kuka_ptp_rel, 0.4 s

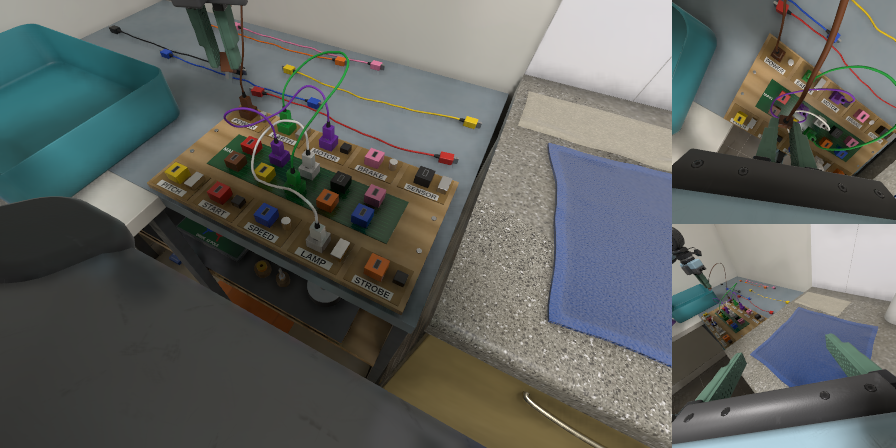R joints 95 111 -55 127 -30 41 -52, 413 -353 1100, 59 70 -40, 77 -64 1, 110. L joints 145 62 -95 102 101 -102 61, 493 362 1046, 6 3 -100, 34 -94 -1, 17. Torso joints 368. Base. Head 28 55. Camera 192 34 1258, 51 27 -82, 47 -88 0

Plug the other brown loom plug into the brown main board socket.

R: PTP_REL {A1 -0.12, A2 -0.14, A3 0.10, A4 -0.06, A5 -0.14, A6 -0.03, A7 0.12}
L: PTP_REL {A1 -7.53, A2 18.57, A3 -0.93, A4 26.29, A5 -22.43, A6 21.05, A7 -8.81}
L: GRIP(0.0)
